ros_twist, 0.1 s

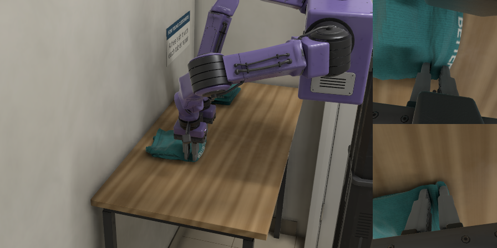R 435 -66 22, 0 -6 -100, -100 8 -1, 16. L 439 58 21, -1 -17 -99, -100 7 0, 17. Base. Camera 144 1452 842, 20 -87 -45, -97 -22 1

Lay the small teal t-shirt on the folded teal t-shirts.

right_twist: {linear: {x: 0.009, y: -0.003, z: 0.001}, angular: {x: 0.00, y: 0.00, z: 0.00}}
right_gripper: {position: 0.012}
left_twist: {linear: {x: 0.008, y: 0.000, z: -0.008}, angular: {x: -0.02, y: -0.04, z: -0.01}}
left_gripper: {position: 0.012}
cmd_vel: {linear: {x: 0.000, y: 0.000}, angular: {z: 0.00}}
